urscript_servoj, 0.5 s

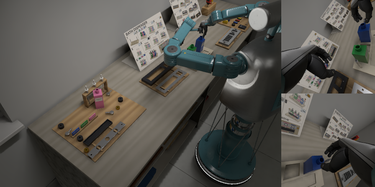R joints 108 17 -107 83 -118 75 -88, 623 -91 183, 3 0 -100, 95 -32 3, 32, tips 15 23 124, 24 70 125, 7 70 125. L joints 94 44 -78 104 61 -75 51, 569 169 222, 0 0 -100, -98 20 0, 32, tips 15 -24 124, 24 -71 125, 7 -70 125. Torso joints 286. Base. Camera -511 1092 1139, 61 -35 -72, -49 -87 1
servoj([1.8898, 0.3014, -1.8604, 1.4505, -2.0673, 1.3080, -1.5409]) # right
rq_move(170) # right
set_thumb([0.015, 0.023, 0.124]) # right
set_index([0.024, 0.070, 0.125]) # right
set_middle([0.007, 0.070, 0.125]) # right
servoj([1.6396, 0.7610, -1.3638, 1.8238, 1.0617, -1.3096, 0.8823]) # left
rq_move(171) # left
set_thumb([0.015, -0.024, 0.124]) # left
set_index([0.024, -0.071, 0.125]) # left
set_middle([0.007, -0.070, 0.125]) # left
set_torso([0.286])
set_base([0.000, 0.000, 0.0000])

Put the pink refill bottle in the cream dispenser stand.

servoj([1.9414, 0.5371, -1.8261, 1.5690, -1.9788, 1.1128, -1.9597]) # right
set_index([0.024, 0.071, 0.125]) # right
set_thumb([0.015, -0.023, 0.124]) # left
set_middle([0.007, -0.071, 0.125]) # left
set_base([0.000, 0.000, -0.0001])
